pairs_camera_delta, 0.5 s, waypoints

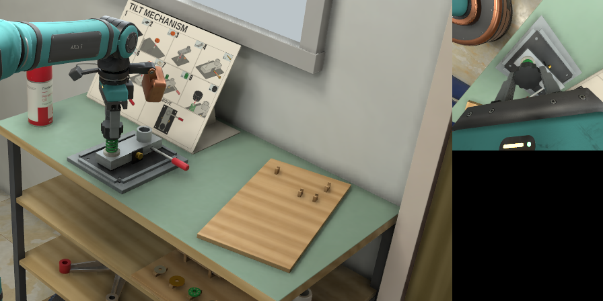R -268 -55 1771, -10 87 49, -30 -49 81, 49. Camera 962, 10 -87 -49

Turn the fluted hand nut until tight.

position x=+1 y=+0 z=+0 rotation rx=-6.8 ry=+59.4 rz=+32.9 grip=-4
